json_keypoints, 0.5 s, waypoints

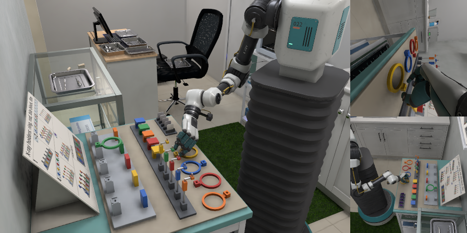R 411 -268 33, 60 -33 -73, 51 86 2, 16, tips 15 25 124, 15 69 125, 7 43 74, -10 40 66, -22 39 59. Base. Camera 1153 293 686, -69 -54 -48, -61 79 -1
{"arm": {"points": [339.8, -228.3, 120.6, 402.2, -283.8, 32.5, 420.5, -252.6, 33.3], "thumb": [15.1, 24.8, 124.0], "index": [15.3, 68.9, 125.4], "middle": [6.6, 43.2, 73.7], "ring": [-9.9, 39.9, 65.8], "little": [-21.7, 39.0, 59.1]}, "base": [0.0, 0.0, 0.000]}

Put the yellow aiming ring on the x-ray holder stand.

{"arm": {"points": [341.8, -229.8, 112.7, 405.8, -282.9, 24.8, 421.1, -256.8, 25.4], "thumb": [15.1, 28.8, 124.0], "index": [15.3, 63.9, 125.4], "middle": [6.6, 43.2, 73.8], "ring": [-9.9, 40.0, 65.9], "little": [-21.2, 39.3, 58.9]}, "base": [0.1, 0.0, 0.000]}
